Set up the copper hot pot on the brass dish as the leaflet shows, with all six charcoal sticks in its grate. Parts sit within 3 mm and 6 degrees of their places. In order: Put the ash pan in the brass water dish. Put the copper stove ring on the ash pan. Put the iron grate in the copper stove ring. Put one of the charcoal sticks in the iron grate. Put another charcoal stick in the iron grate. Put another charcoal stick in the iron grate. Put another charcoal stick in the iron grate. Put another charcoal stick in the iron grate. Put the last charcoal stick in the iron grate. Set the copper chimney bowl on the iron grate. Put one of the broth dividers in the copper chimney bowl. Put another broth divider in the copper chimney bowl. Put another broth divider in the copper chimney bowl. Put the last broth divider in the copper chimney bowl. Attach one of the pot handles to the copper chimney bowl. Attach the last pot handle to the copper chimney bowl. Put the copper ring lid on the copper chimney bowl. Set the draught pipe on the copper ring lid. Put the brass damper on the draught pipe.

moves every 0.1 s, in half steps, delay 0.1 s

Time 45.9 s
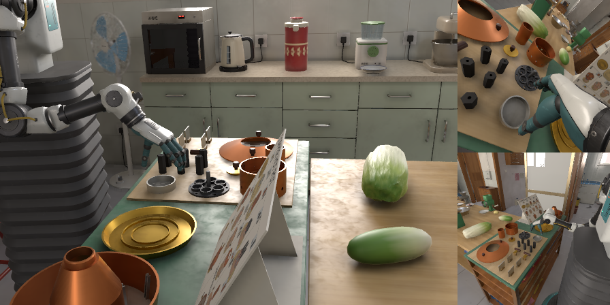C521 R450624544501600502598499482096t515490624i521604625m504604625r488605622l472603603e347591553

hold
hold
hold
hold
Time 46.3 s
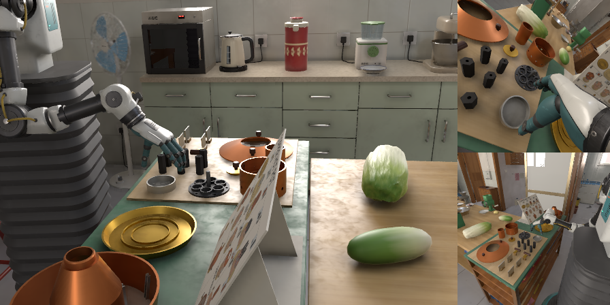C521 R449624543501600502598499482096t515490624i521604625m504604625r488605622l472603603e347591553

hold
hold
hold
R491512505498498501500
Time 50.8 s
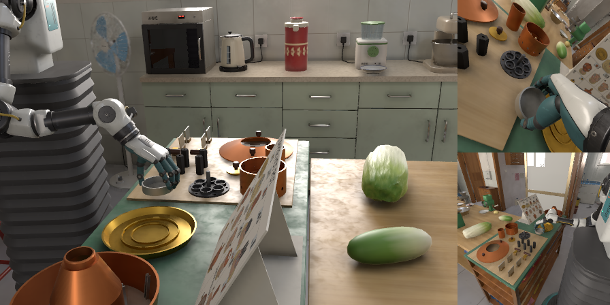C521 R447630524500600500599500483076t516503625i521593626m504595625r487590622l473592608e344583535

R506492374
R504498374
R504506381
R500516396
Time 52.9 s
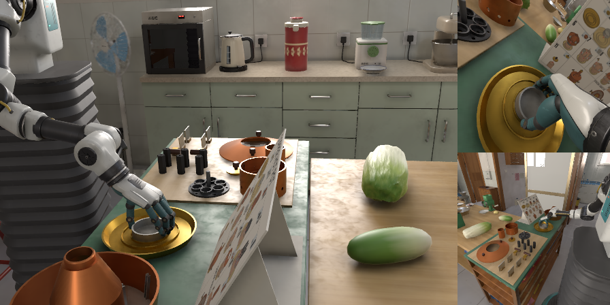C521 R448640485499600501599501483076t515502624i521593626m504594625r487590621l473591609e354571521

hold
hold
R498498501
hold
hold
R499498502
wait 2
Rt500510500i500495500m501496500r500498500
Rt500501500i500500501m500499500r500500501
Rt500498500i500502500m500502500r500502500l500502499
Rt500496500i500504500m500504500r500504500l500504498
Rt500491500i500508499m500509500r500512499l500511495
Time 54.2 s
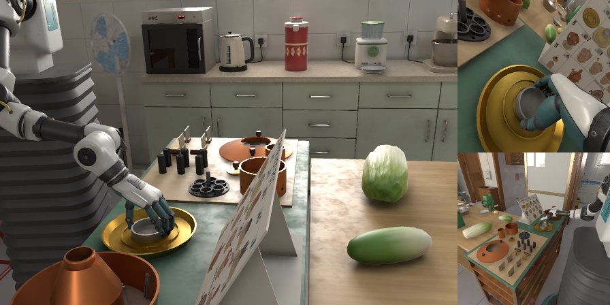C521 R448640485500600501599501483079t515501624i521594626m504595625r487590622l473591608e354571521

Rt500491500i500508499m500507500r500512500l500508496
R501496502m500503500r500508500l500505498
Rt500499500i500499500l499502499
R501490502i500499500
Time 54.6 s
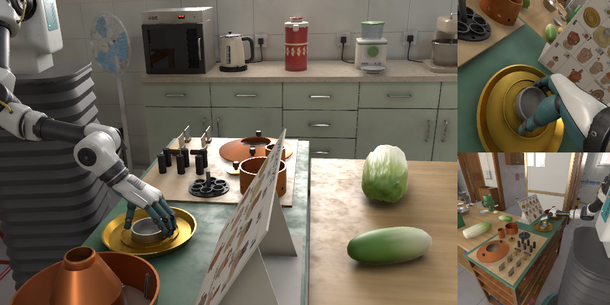C521 R448640485499600501599501483096t515491624i521603625m504603625r487603622l473600604e354571521

R499480502
R499468502
R499460502
R499462502
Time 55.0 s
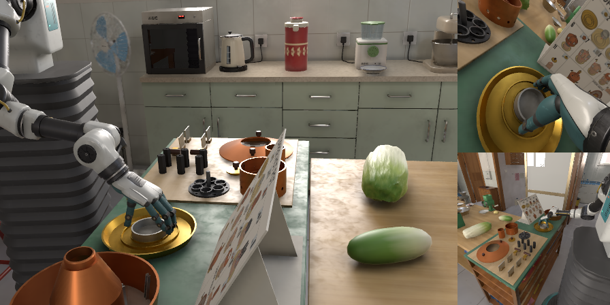C521 R448638485499600501599501483096t515491624i521602625m504603625r487603622l472599605e353570520

hold
hold
hold
hold
Rt500496499i500505498m500502499
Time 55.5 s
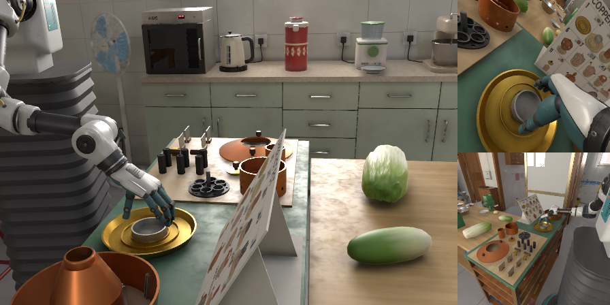C521 R448633485499600501599501483096t515491624i521602625m504603625r487603622l472599605e351568518

Rt499488495i500514494m500509496r500505498l499505498
Rt498480489i500522487m500517491r500513494l499508495
Rt502477485i500520486m500519489r500523487l499516489
Rt502483487m500518488l498521482
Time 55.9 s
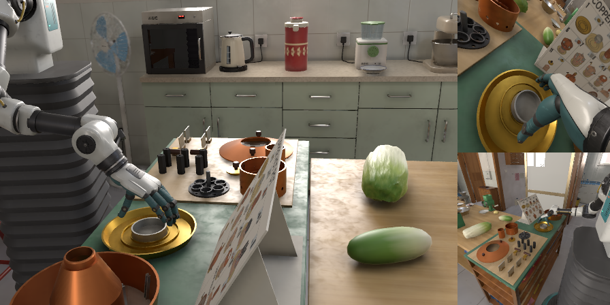C521 R448633485499600501599501483096t514476617i521619617m504615619r487612618l472605602e351568518

Ri500508493m500512491
Rt499497496r500507494
Rt497499499i500502498l499504496
R501492502t499500499
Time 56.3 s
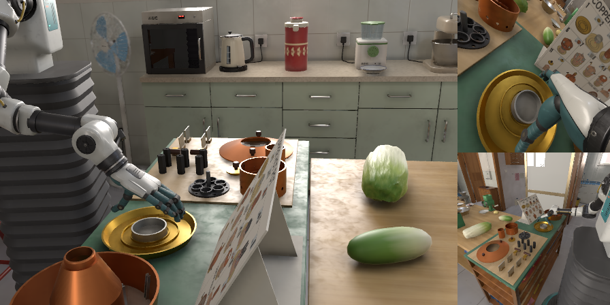C521 R448633485499600501599501483096t516464607i521630607m504630609r487629607l470624585e351568518

R505476496500504500500
R512458490498510499500
R525438478498518499500
R535430469500522500500
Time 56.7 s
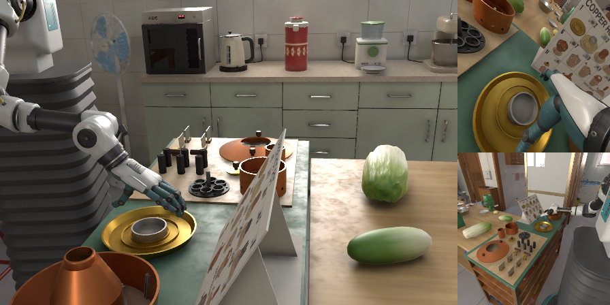C521 R450629484500600500598500479096t515464606i521630607m504630608r487631605l469624585e352567517

R540432466500520500500
R534448472500516500500
R518468484498510501500
hold
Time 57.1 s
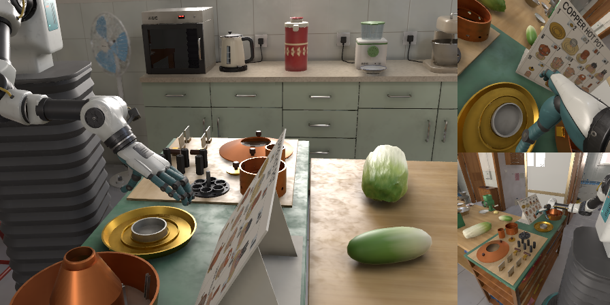C521 R457618478500600501594500467096t515464606i521630607m504630608r487631605l469624585e358565516

R498494501
hold
hold
B501501504
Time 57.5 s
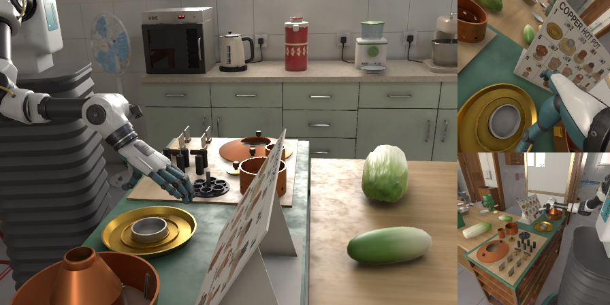C521 R457617477500600500594500466096t515464606i521630607m504630608r487631605l469624585e360565516

B503504516
B507509534
R504496505500500500500 B511514550
B513517562
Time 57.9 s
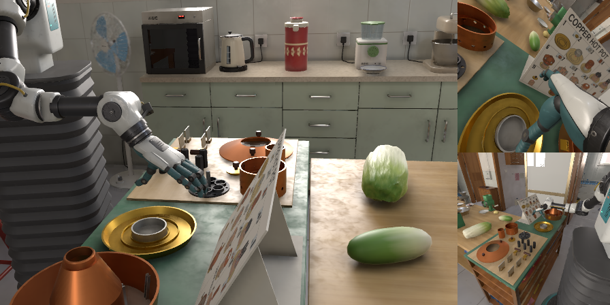C521 R467617486500600500596500472096t515464606i521630607m504630608r487631605l469624585e365565518

B514519568
B514519569
B513517564
B511514553
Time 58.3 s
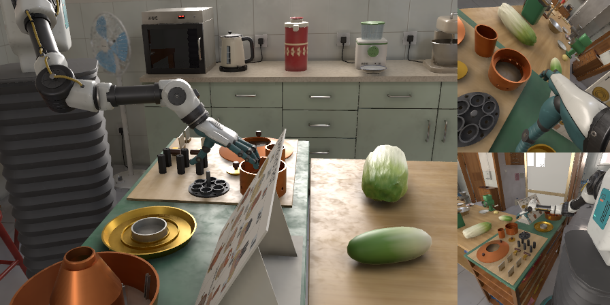C521 R497617522499600500600501491096t515464606i521630607m504630608r487631605l469624585e390565533

B508510537
B504505520
hold
hold
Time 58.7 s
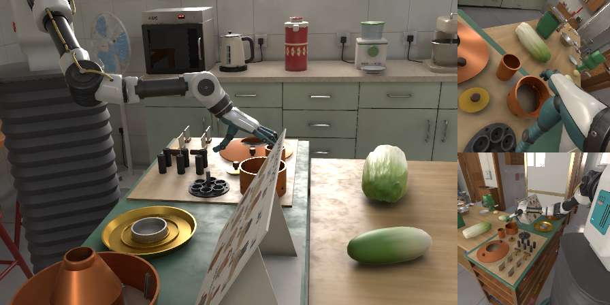C521 R508617541499600500600501500096t515464606i521630607m504630608r487631605l469624585e403564543

hold
hold
hold
R516494500500506500500
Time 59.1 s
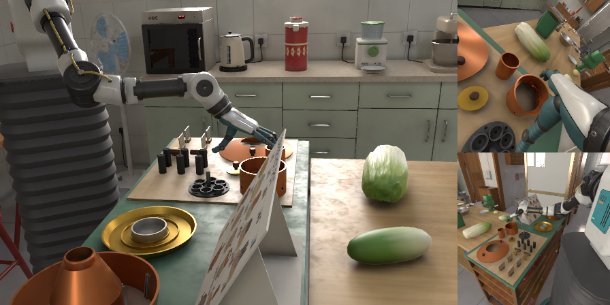C521 R508617539500600500600500500096t515464606i521630607m504630608r487631605l469624585e403565543

R533492493500514500500
R550496486500520500500
R550504486498520499500
R539514491498518499500
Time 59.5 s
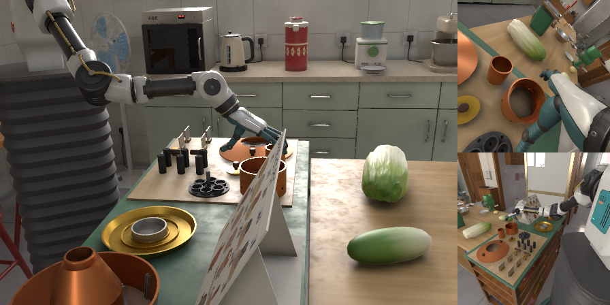C521 R515617537499600501600501491096t515464606i521630607m504630608r487631605l469624585e409565549

R522516498498514499500
R509510502
hold
R498496501500500500500
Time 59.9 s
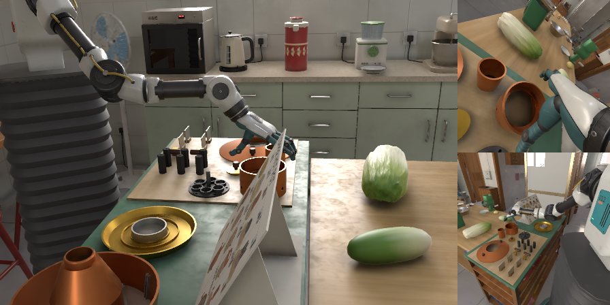C521 R519620537500600500599500483096t515464606i521630607m504630608r487631605l469624585e416566557

hold
hold
R496496501
R497508503t500505505i500495504m500495504r500494505l502495506
R496530509
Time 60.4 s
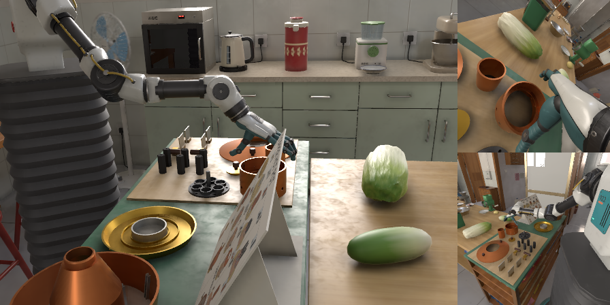C521 R519620537500600500599500484096t515464606i521630607m504630608r487631605l469624585e417566557

R497542511t500504504i500495504m500495504l502495505
R496538509t500502503i500496504m500496504r500495504l501495505
R497520503t500502502i500496503m500496504r500495504l500495504
R497506503499500498500t500503502i500495504m500496504r500495504
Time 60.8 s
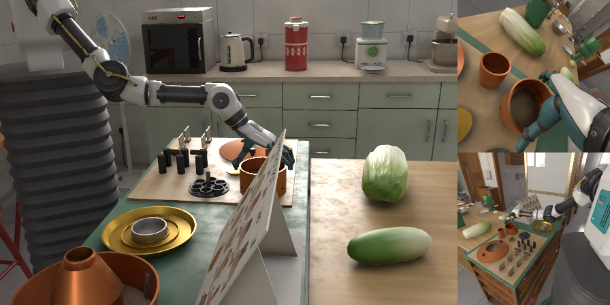C521 R519627538500600500599500484096t515469611i521624612m504624613r487624610l472618592e418567561

Rt500504502i500495504m500495504r500495504l500496504
Rt500499499i500496503m500494504r500495504l500496504
Ri499500500m500494504r500494504
Rt500502501i500496501m500498500
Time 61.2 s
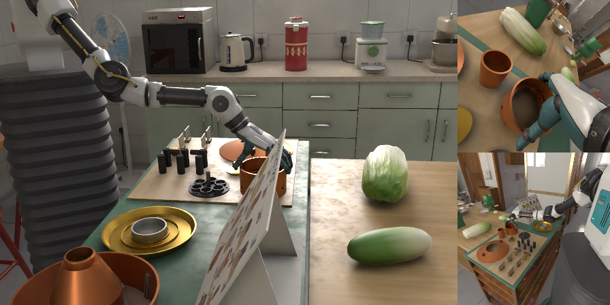C521 R519628538500600500599500484096t515471613i521620616m504619618r487618616l471612597e418567561

Rt500515508i500491504m500497500
Rt501525511i500485506m500495500
Rt501527511i499485506m500492502r500494502
Rt501526509i499481507m500488504r501493502l500498501
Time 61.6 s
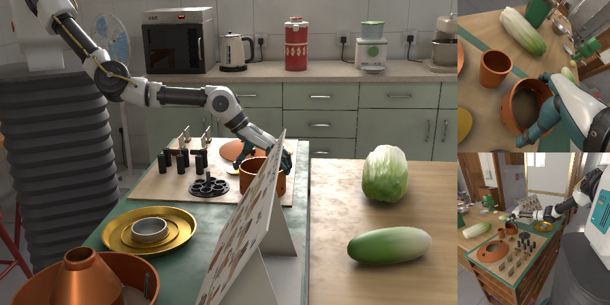C521 R519628538500600500599500484096t515475616i521617617m504617619r487615618l472610599e418567561

Rt500527508i499480508l500497502
R497492503
R496482501500498500500t498527507
R496470499500496500500
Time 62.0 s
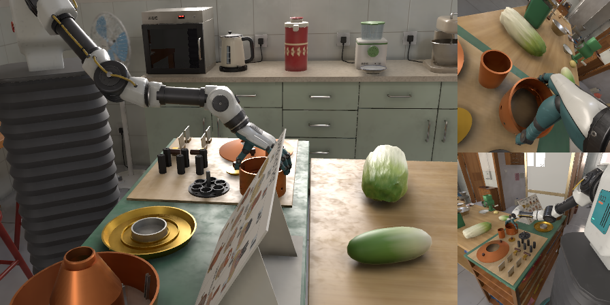C521 R519628538500600500599500484096t517477617i521617618m503616620r487613618l472607600e418567561

R494452493500488500500t496525507i499479507
R488438487500480500500
R483432484500478500500
R483438484500480500500
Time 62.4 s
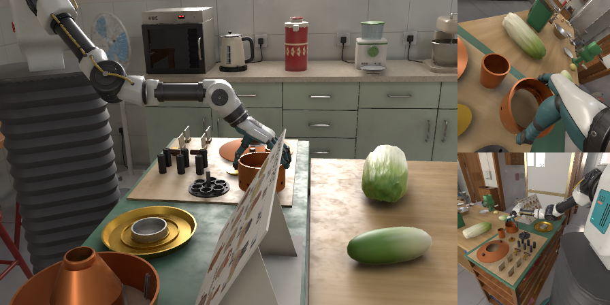C521 R519622537500600500600500490096t516477617i522617618m503616620r487613618l472607600e416566556

R487456491500486500500
R493474496500492500500
R496488501t497524506m501488502r502493502
hold
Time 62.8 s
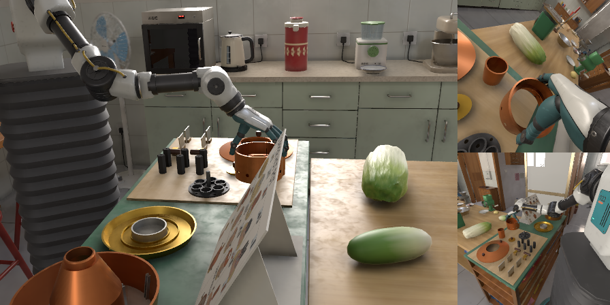C521 R516614534500600500600500501096t516477617i522617618m503616620r487613618l472607600e413562549

hold
hold
Rt496522506i497478506m501488502
R496492501
hold
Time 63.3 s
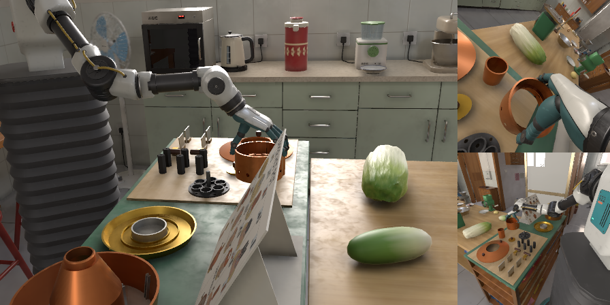C521 R516614534500600500600500501096t516478617i522617618m504616620r487613618l472607600e413562549

R494492500
hold
R496492501t496522506i498479507r502492503
hold
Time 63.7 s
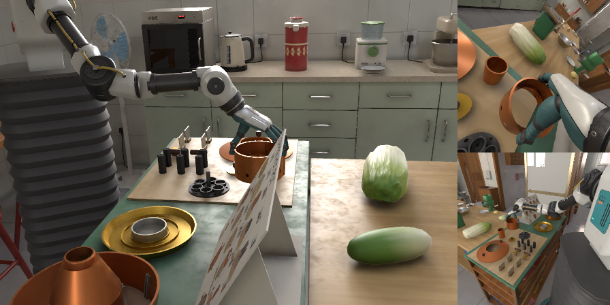C521 R516614534500600500600500501096t516477617i521616618m504616620r487613618l472607600e413562549

B500500499
Rt495521506r503491503 B498502491
B495506475
B492510457
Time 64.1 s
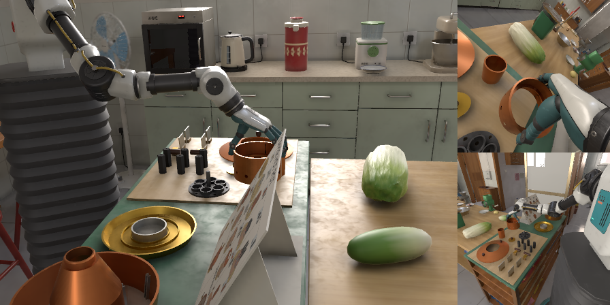C521 R515614532500600500600500499096t516477617i521617618m504616620r487613618l472607600e412562548

B491514443
B489516435
Rt496520506i497478507r502490503 B488517431
B489516433
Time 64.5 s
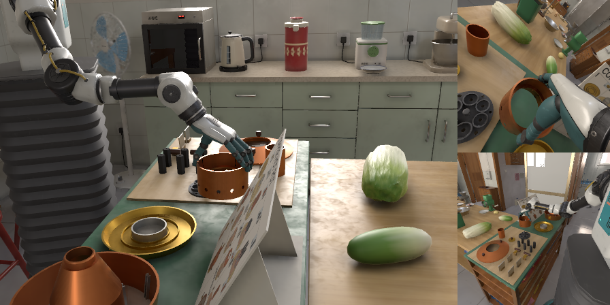C521 R488614510500600500599500483096t515477617i522616618m504616620r488613618l472607600e392562543

B490514441
B492511453
B495507470
R501496502498500501500 B498503486
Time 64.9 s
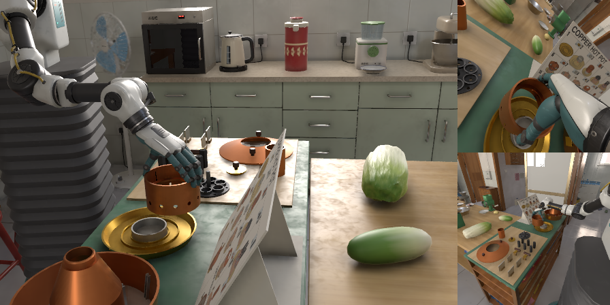C521 R461613494500600500595500468096t515476617i521616618m504616620r487613619l472607600e371562542

R502496501
R502496501
Rt496519505r503490503
hold
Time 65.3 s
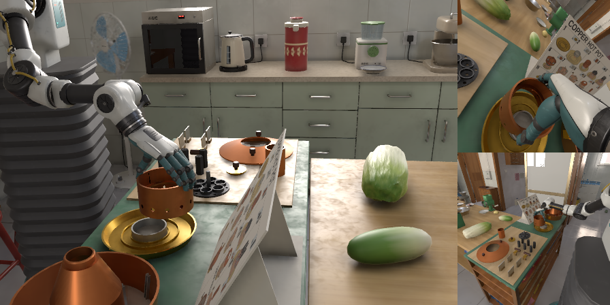C521 R460614492500600500594500466096t515476617i521616618m504616620r487613619l472607600e367562542

hold
hold
hold
hold
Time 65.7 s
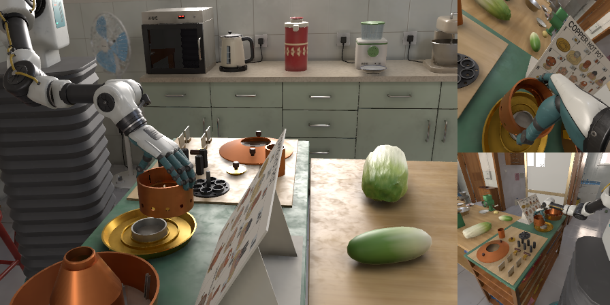C521 R459614493500600499594500466096t515477617i521616618m504616620r487613619l472607600e367562542

Rt496517505r503489503
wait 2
R489492497500496500500
R476494488499490498500
R459500474499484498500
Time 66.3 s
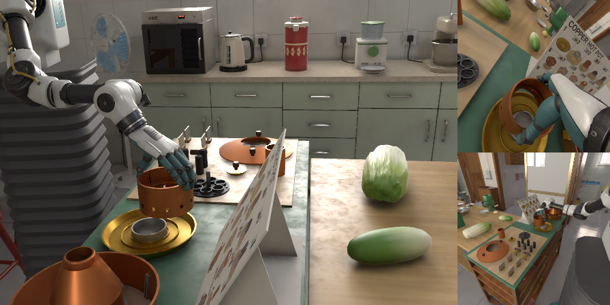C521 R459614492500600500594500467096t515477617i521616618m504616620r487613619l472607600e367562541

R447510465501478498500
R447522467501480498500
R461532480501484498500
R477538494499490498500
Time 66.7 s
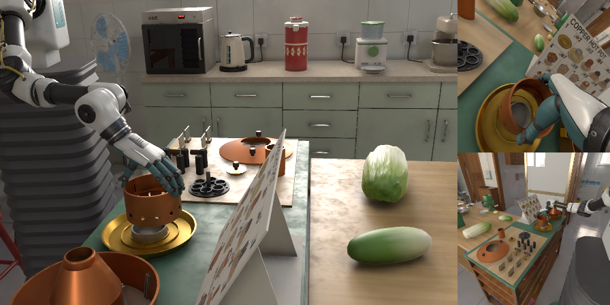C521 R451617486501600500598499479096t515477617i521616618m504616620r487613619l472607600e361558536

R490536503
R497524505i497477507r503488504
hold
hold
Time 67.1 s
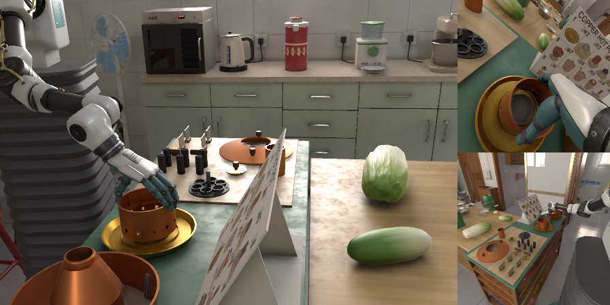C521 R449625485502600501599498483096t515477617i521616618m504616620r487613619l472607600e363559538

R497492503r503487504
hold
R497496503
R497504503499500502500
R497510505
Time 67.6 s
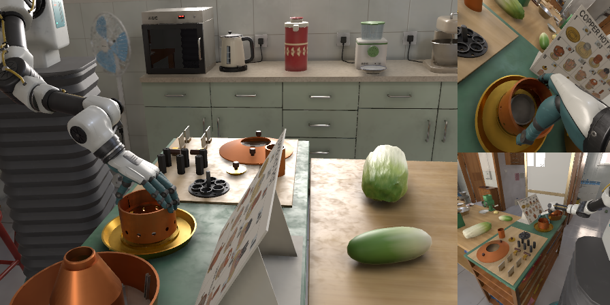C521 R448625485502600500599498483096t516477617i521616618m504616620r487612619l472607600e363559538

R499512504r503486504
R499508504
R497502503
R497496503498500499500
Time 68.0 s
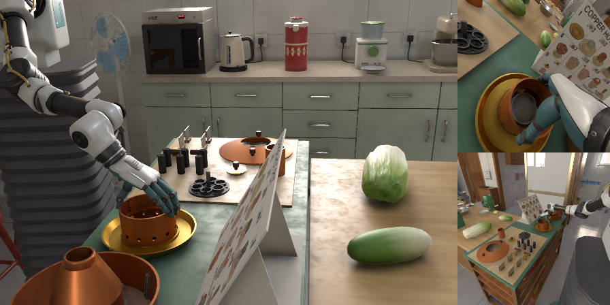C521 R449629485501600500599499483096t516476617i521616618m504616620r487612619l472607600e366560539

hold
hold
Ri497479506r503490503
R497496503t497509504i498490504m501495502r502494502
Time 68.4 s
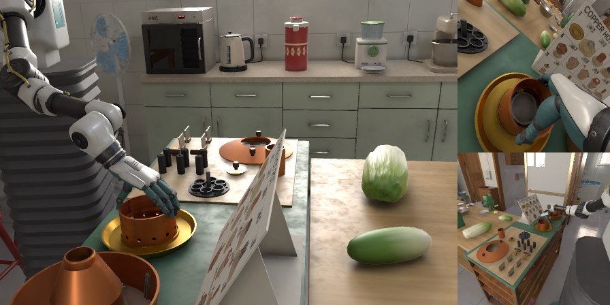C521 R448629485501600499599498483096t516476617i521616618m504616620r487612619l472607600e365561540

Rt500499500i500501500m500501500r500501500
Rt500498498i500502498m500502498r500502499l500502498
Rt500497497i500504497m500504496r500503497l500505497
Rt501493494i500510491m500510491r501514489l499513489
R499496504t498491490i499510491m500510491r501513489l500510491
Rt498494493i500506495m500507494r501508493l499508493
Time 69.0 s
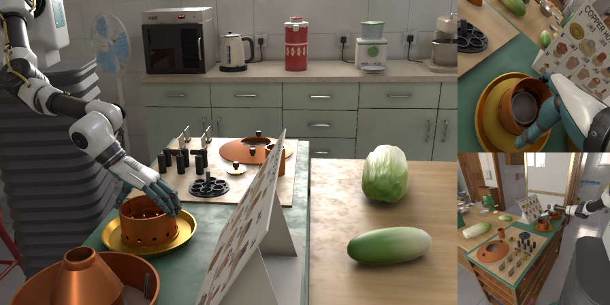C521 R448629485501600499599499483096t517471614i521622614m504621616r487618615l471613596e365560540

Rt498499497i500501499m500502498r500503496l499505494
R499484502t499501501i500499501r500501499l499504496
R497466503m500500501
R497446503i500499501
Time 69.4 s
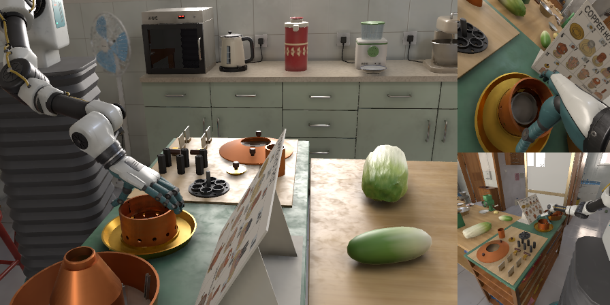C521 R448628485501600499599499483096t515466607i521628609m504628610r488627607l470622587e365560539

R497436503t500500501
R497446505
R499468504
hold
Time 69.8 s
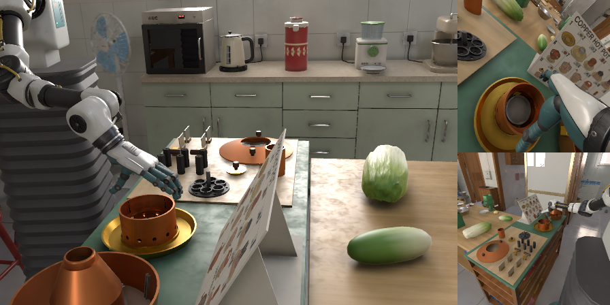C521 R448619485501600499599498483096t515466609i521627610m504628611r488628607l470623586e360557535

hold
hold
hold
hold
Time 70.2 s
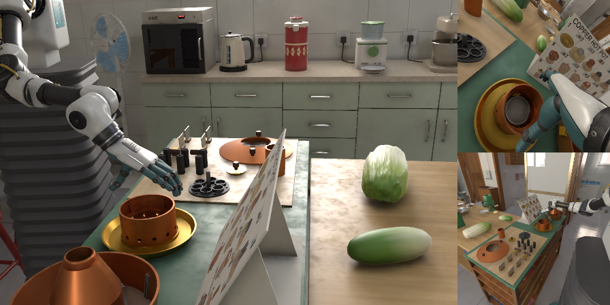C521 R448618485501600499599499483096t515466609i521627610m504628611r488628607l470623586e360557535

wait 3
Rt501503502i499497503m500490503r499497501
Rt501509507i497490508m500457504r499476508l501490509
Rt501515511i495484511m501428485r500431497l504457520
Rt500517511i495481511m502432466r502421471l507425501
Rt501513508i497487507m502460461r503443453l508430466
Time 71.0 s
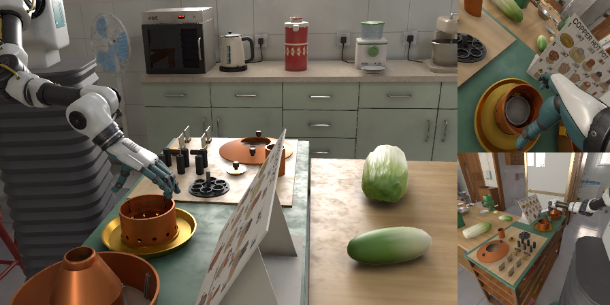C521 R448618485501600499599499483096t516474616i518618617m504584614r487598615l471608598e360557535

Rt502508503m501486476r502478462l506461458
Rt500504502i500498501l503491473
Rt499502501m500499497
R500492506t498511502i500494502r500500498l500500495
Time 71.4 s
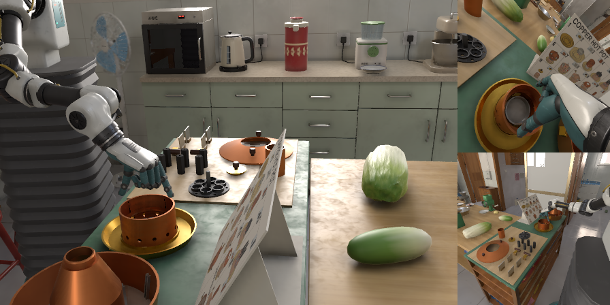C521 R448618485501600499599499483073t517487623i515606624m506544576r490540568l479539565e360557535

R506478515500502500500t499514501i500489501
R514464527500506500500t500513500i500488501
R532460555501510502500t500510500i500489500
R546468581501514502500t500512500i500488500
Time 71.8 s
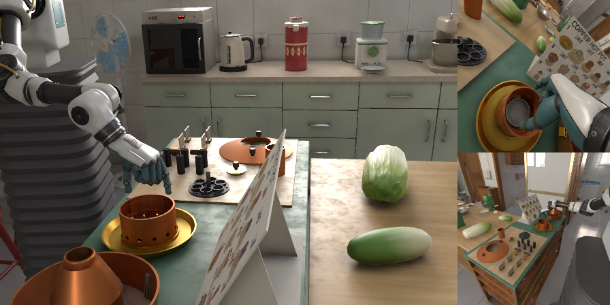C521 R450615487501600499598499482053t515501624i515594626m506544574r490540566l478539560e358557535

R558480602502514499500t500514500i500488500
R560492610502516499500t500512500i500489500
R561504614500516500500t500510500i500488500
R562512611501516502500t500509500i500489500
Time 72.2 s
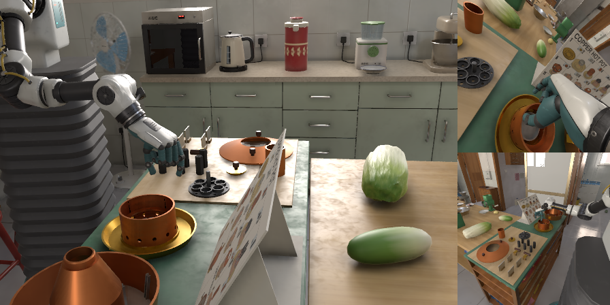C521 R459611504501600500596499473032t515516624i515581625m506544574r490540566l478539560e361564541

R561520612501516502500t500506499i500492499m500500499r500500499l501500499
R559524608500516500500t500502500i500496500m500499500r501500500l501500500
R554532605500518500500t500504499i500493499m500500499l500500499
R549534592498518501500t501514497i502484496m500500497r500500498l500500498
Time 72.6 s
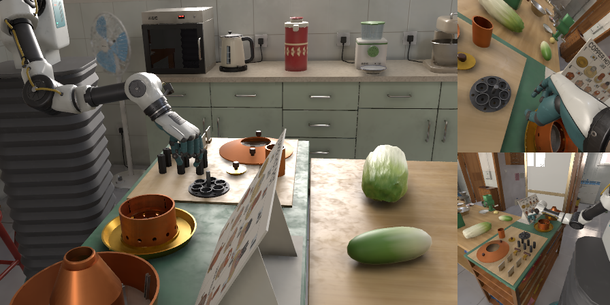C521 R471615524500600501593500463018t515524624i516570625m506544574r490540566l479539560e372575559

R536536569498518501500t500504499i500496499m500501500r499500500l500500499
R526532547500514500500t500496501i499506501m500500502l500500501
R510518522500508500500t499492502m500500502
Rm500500501r500500501
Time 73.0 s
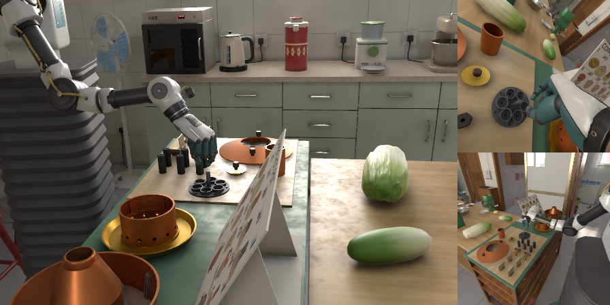C521 R479622539500600500588500452009t515529623i516564624m506544573r490540565l479539559e381579574

hold
hold
hold
hold
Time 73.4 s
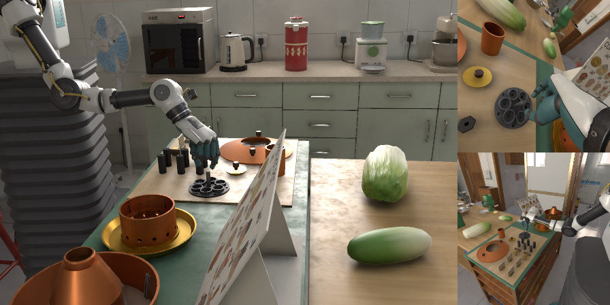C521 R479623539500600500587500451017t515524624i515569625m506544574r490540566l478539560e381579575

hold
R498498501
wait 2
R498494501
hold
Rt500502500
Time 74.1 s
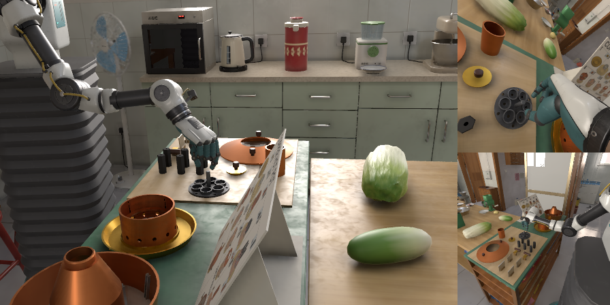C521 R479623539500600500587500451017t515524624i515569625m506544574r490540566l478539560e381579575

R502514508500502500500t500506500i500496500
R507544517
R508556521499502498500t500505500i500496500
R504544513t500504500i500496500
